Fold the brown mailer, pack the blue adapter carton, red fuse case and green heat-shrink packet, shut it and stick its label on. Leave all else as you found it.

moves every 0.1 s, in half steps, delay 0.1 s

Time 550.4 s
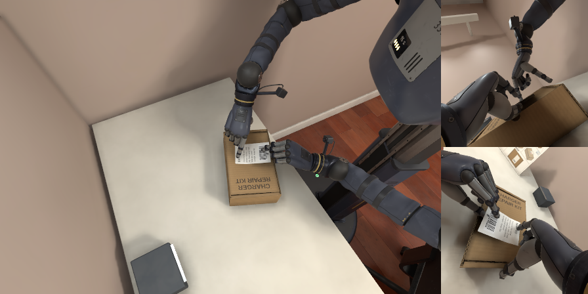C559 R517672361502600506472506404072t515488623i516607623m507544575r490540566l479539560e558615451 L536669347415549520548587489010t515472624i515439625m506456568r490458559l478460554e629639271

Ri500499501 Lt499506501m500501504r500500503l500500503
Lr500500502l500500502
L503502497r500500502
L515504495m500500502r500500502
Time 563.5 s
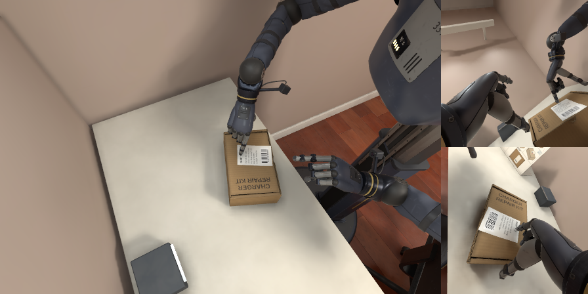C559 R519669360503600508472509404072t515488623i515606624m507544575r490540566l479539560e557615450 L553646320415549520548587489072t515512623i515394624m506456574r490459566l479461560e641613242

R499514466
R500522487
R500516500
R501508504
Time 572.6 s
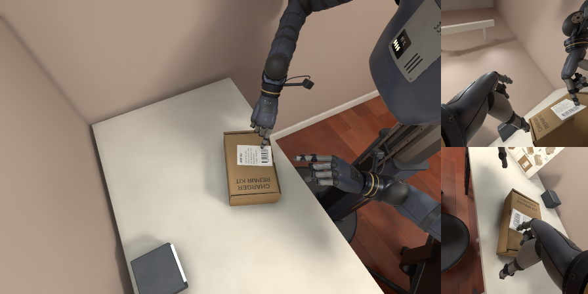C559 R538672370502600506472507404072t515488623i515605623m507544575r490540566l479539560e570614464 L553646320415549520548587489072t515512623i515394624m506456574r490459566l479461560e641613242

Ri501494502
Ri501491503
Ri501489503
Ri501490503
hold
Ri501490503
Ri501489503
hold
Ri501489502
hold
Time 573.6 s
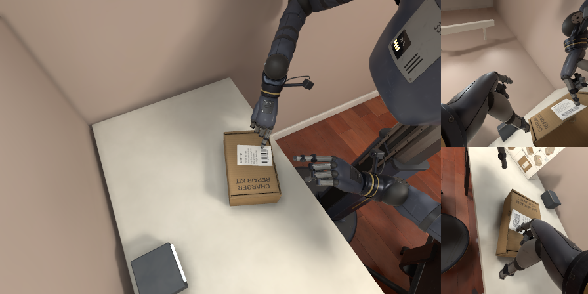C559 R538672369502600506472507404070t515488623i515603625m507544575r490540566l479539560e570614464 L553646320415549520548587489072t515512623i515394624m506456574r490459566l479461560e641613242

Ri501490502
Ri501489503
Ri501488503
Ri501489503
hold
R503508508
R504494507
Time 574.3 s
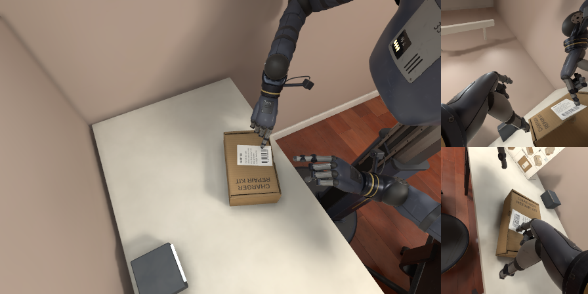C559 R538672369502600506472507404070t515488623i515602625m507544575r490540566l479539560e570614464 L553646320415549520548587489072t515512623i515394624m506456574r490459566l479461560e641613242

R508480506i501489502
R523482501i500494501
R534496495i499509498
R526518496i499513497
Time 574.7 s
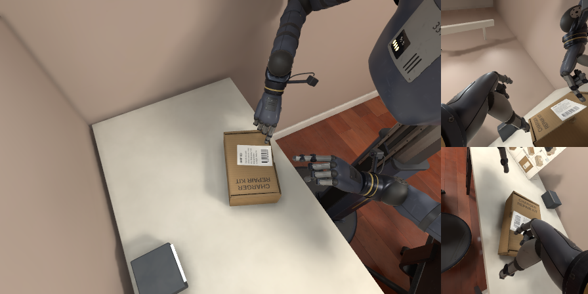C559 R542669370503600509472509404066t515488623i516594627m507544575r490540566l479539560e571614465 L553646320415549520548587489072t515512623i515394624m506456574r490459566l479461560e641613242

R512528498i499511497
R503520501i500505498
Ri501504499
R498514501
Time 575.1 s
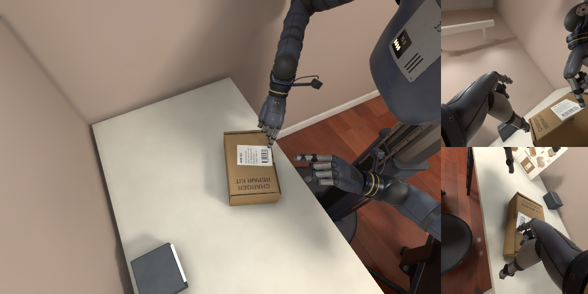C559 R544672370502600507472507404071t515488623i514604624m507544575r490540566l479539560e573615465 L553646321415549520548587489072t515512623i515394624m506456574r490459566l479461560e641613242

Ri502503499
hold
hold
hold
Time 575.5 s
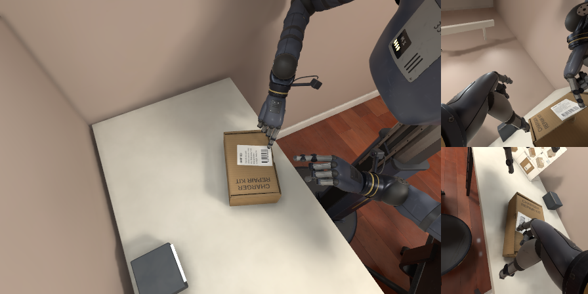C559 R544672370502600506472506404071t515488623i515605623m507544575r490540566l479539560e573615465 L553646320415549520548587489072t515512623i515394624m506456574r490459566l479461560e641613242

R500508500
R499494498
R499480492i502501500
R500480475
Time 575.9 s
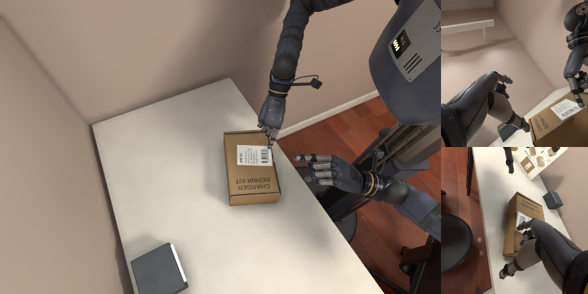C559 R544670369503600508472508404072t515488623i516607623m507544575r490540566l479539560e572615464 L553646320415549520548587489072t515512623i515394624m506456574r490459566l479461560e641614242

R499496466i499499501
R501518477
R499528492
R499520498
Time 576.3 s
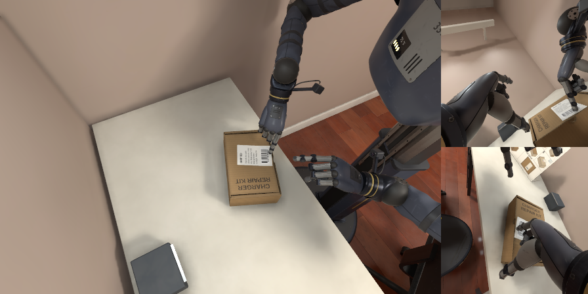C559 R544672364503600509472509404071t515488623i515605624m507544575r490540566l479539560e570618460 L553646320415549520548587489072t515512623i515394624m506456574r490459566l479461560e641613242

R501510502
hold
hold
hold
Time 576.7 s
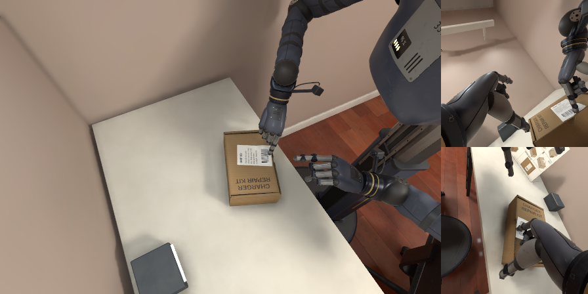C559 R544672364502600507472508404071t515488623i515604624m507544575r490540566l479539560e570618460 L553646320415549520548587489072t515512623i515394624m506456574r490459566l479461560e641613242

hold
Ri500503499
R501504502
R501490502i501503499
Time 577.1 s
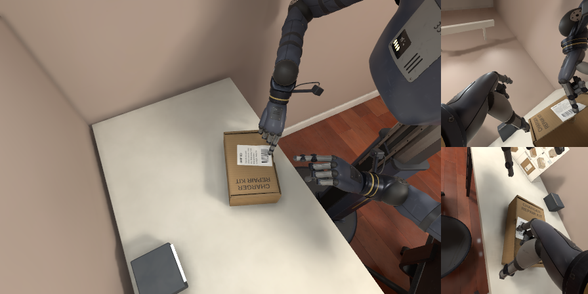C559 R544672364502600507472508404072t515488623i515606624m507544575r490540566l479539560e570618460 L553646320415549520548587489072t515512623i515394624m506456574r490459566l479461560e641613242

R498476494
R499480477i501500500
R499496466i500499500
R501518477
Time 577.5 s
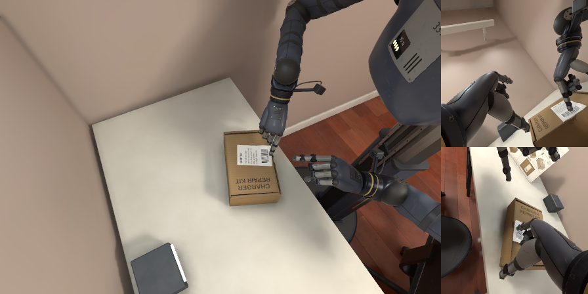C559 R544669360503600509472509404071t515488623i516605624m507544575r490540566l479539560e568619456 L553646320415549520548587489072t515512623i515394624m506456574r490459566l479461560e641613242

R499528492
R500520500
R501510504
Ri499505498
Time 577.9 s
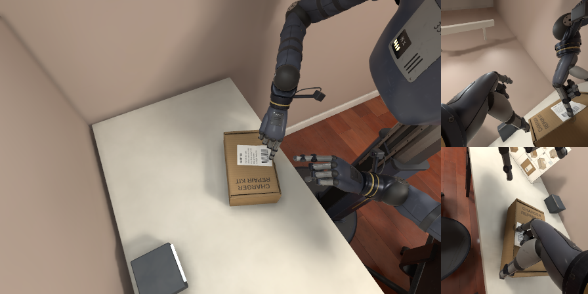C559 R544672359502600507472508404070t515488623i515602625m507544575r490540566l479539560e568621455 L553646320415549520548587489072t515512623i515394624m506456574r490459566l479461560e641613242

Ri500505498
Ri500506498
hold
Ri500507498
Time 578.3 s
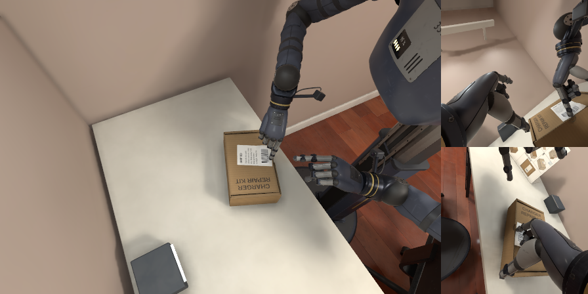C559 R544673359502600507472508404072t515488623i515606624m507544575r490540566l479539560e569621455 L553646320415549520548587489072t515512623i515394624m506456574r490459566l479461560e641613242

R500504500
R500488500
R500476494
R499480477i500501500
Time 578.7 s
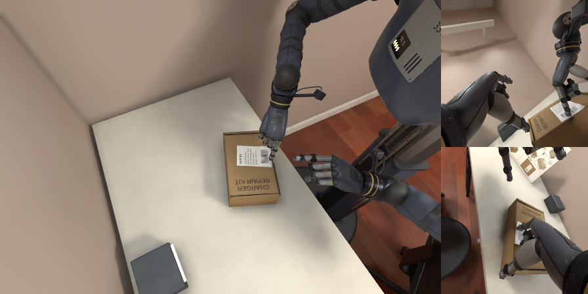C559 R544670358503600508472509404072t515488623i515607623m507544575r490540566l479539560e568620455 L553646320415549520548587489072t515512623i515394624m506456574r490459566l479461560e641613242

R499496466i500499501
R501518477
R501530491i500498501
R502520499
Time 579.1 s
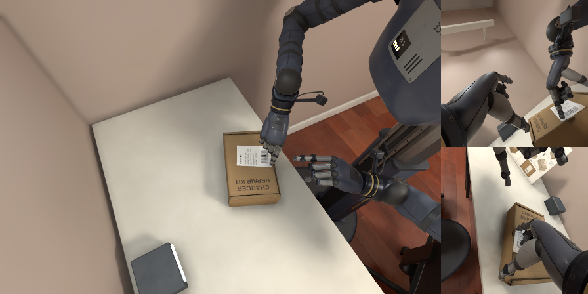C559 R543672353503600508472509404071t515488623i515605624m507544575r490540566l479539560e566623450 L553646320415549520548587489072t515512623i515394624m506456574r490459566l479461560e641613242

R501510504
hold
hold
hold
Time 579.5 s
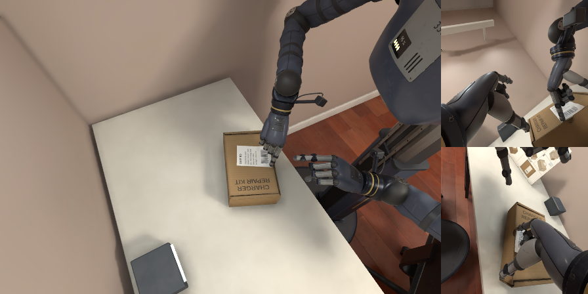C559 R544673353502600507472507404072t515488623i515606624m507544575r490540566l479539560e567623451 L553646320415549520548587489072t515512623i515394624m506456574r490459566l479461560e641613242

Ri501500500
hold
hold
hold
Ri501500500
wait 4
Ri501499500
Ri502499500
hold
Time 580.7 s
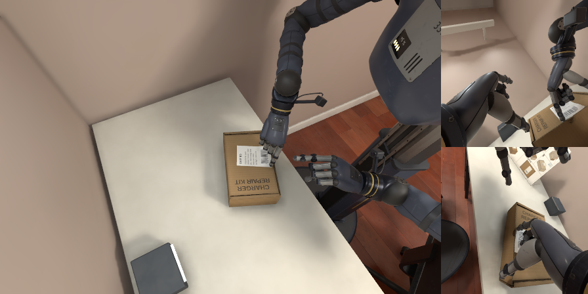C559 R543673353502600507472507404072t515488623i515606623m507544575r490540566l479539560e567623451 L553646320415549520548587489072t515512623i515394624m506456574r490459566l479461560e641613242

Ri502496502
Ri501494503
Ri501492503
Ri501493502
hold
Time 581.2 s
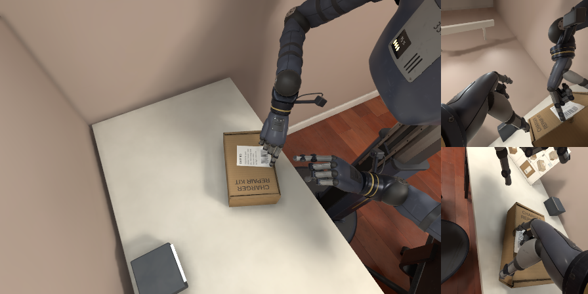C559 R543672353502600507472507404071t515488623i515605624m507544575r490540566l479539560e567623451 L553646320415549520548587489072t515512623i515394624m506456574r490459566l479461560e641613242

hold
R501492504i501494502
R501474504i501493502
R498462501
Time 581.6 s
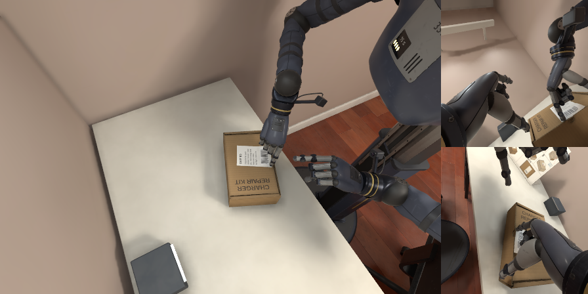C559 R544671353503600508472508404069t515488623i516600626m507544575r490540566l479539560e566622451 L553646320415549520548587489072t515512623i515394624m506456574r490459566l479461560e641614242

R497460505i499505499
R494464532500502500500i499508498
R489468561498506501500e511462559
R485470575496508501500
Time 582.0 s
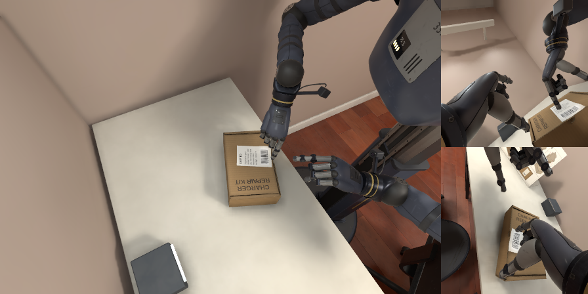C559 R542663358503600508471509405071t515488623i516604624m507544575r490540566l479539560e566617457 L553646320415549520548587489072t515512623i515394624m506456574r490459566l479461560e641613242

R483470575496508501500
R483472575498508501500
R483474569498506501500
R490484539
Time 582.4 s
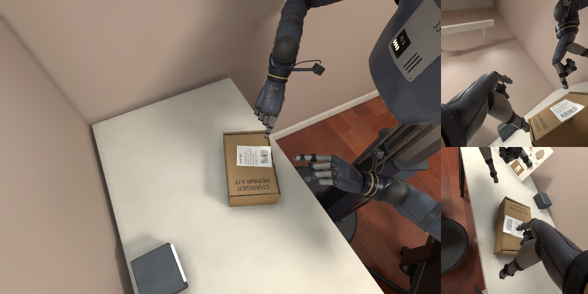C559 R539656375502600506465506407071t515488623i515605624m507544575r490540566l479539560e572607471 L553646320415549520548587489072t515512623i515394624m506456574r490459566l479461560e641613242

R497494511500502500500
hold
hold
hold
